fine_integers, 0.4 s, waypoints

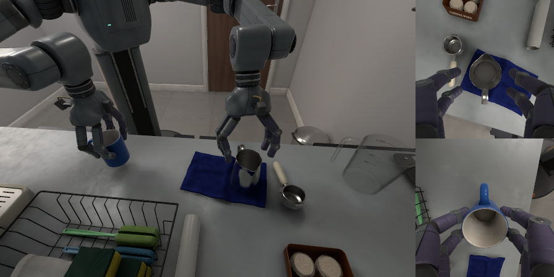R 552 -272 106, 0 0 -100, -71 70 0, 60, tips 23 -39 176, 22 40 176, -22 39 176, -22 -39 176. L 846 16 123, 31 -17 -94, -50 -87 -1, 98, tips 23 59 176, 22 -58 176, -22 -58 176, -22 58 176. Camera 1064 -288 510, -58 44 -68, 62 78 -2
55152,-27168,10626,-12120,28973,17,5995,2262,-3923,17581,2211,3992,17568,-2211,3902,17558,-2211,-3866,17567,84642,1581,12266,29067,-7777,5278,9783,2255,5855,17586,2211,-5848,17608,-2211,-5829,17614,-2211,5807,17565

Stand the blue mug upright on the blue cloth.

65594,-17585,11410,-12000,29023,25,4508,2199,-2434,17263,2211,1812,17069,-2211,1741,17060,-2211,-1763,17073,81262,10310,19497,29083,-7766,5088,9831,2251,5874,17584,2211,-5887,17606,-2211,-5868,17612,-2211,5913,17542
